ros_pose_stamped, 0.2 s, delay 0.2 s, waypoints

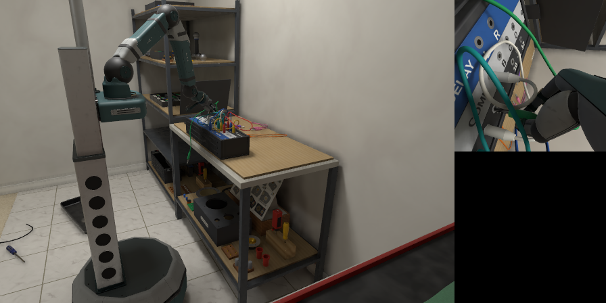R 581 181 946, 66 -29 -70, 44 90 4, 0, tips 17 35 123, 16 56 125, 6 45 62. Base. Camera -73 -1338 1339, 40 85 -35, 91 -42 0
pose: {position: {x: 0.5806, y: 0.1806, z: 0.9464}, orientation: {x: 0.215, y: 0.896, z: -0.071, w: 0.383}}
gripper: {position: 0.0004}
thumb: {thumb_x: 0.0171, thumb_y: 0.0354, thumb_z: 0.1234}
index: {index_x: 0.0160, index_y: 0.0564, index_z: 0.1253}
middle: {middle_x: 0.0065, middle_y: 0.0451, middle_z: 0.0621}
base: {forward: 0.0000, left: 0.0000, turn_left: 0.000}

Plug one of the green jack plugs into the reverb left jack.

pose: {position: {x: 0.5806, y: 0.1809, z: 0.9401}, orientation: {x: 0.214, y: 0.896, z: -0.071, w: 0.383}}
gripper: {position: 0.0000}
thumb: {thumb_x: 0.0171, thumb_y: 0.0444, thumb_z: 0.1214}
index: {index_x: 0.0173, index_y: 0.0471, index_z: 0.1221}
middle: {middle_x: 0.0064, middle_y: 0.0451, middle_z: 0.0629}
